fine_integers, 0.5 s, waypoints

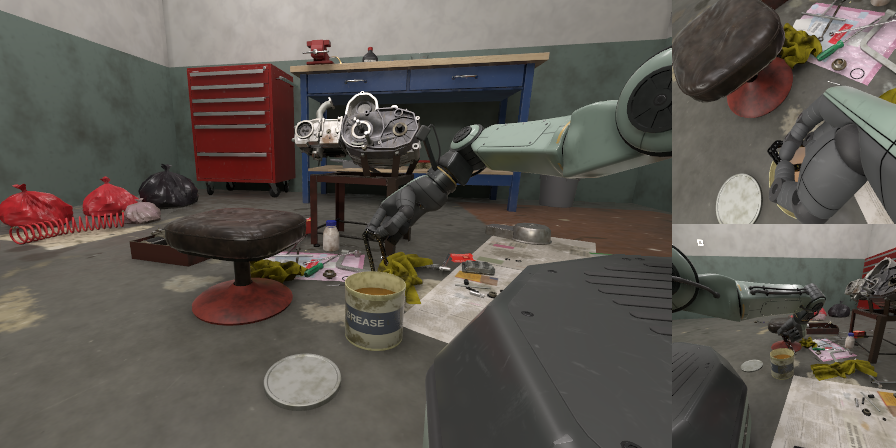R 420 371 208, -69 41 -59, 71 56 -43, 0, tips 22 45 128, 26 65 130, 8 54 75, -13 52 68. Camera -202 313 380, 95 21 -22, 22 -98 0
41953,37138,20774,-11579,-18727,159,0,2224,4512,12760,2576,6527,13043,839,5409,7550,-1333,5196,6758

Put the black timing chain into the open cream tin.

41861,37170,15723,-13253,-21447,9,33,2308,5101,12470,2660,5878,12667,841,5412,7541,-1332,5204,6760
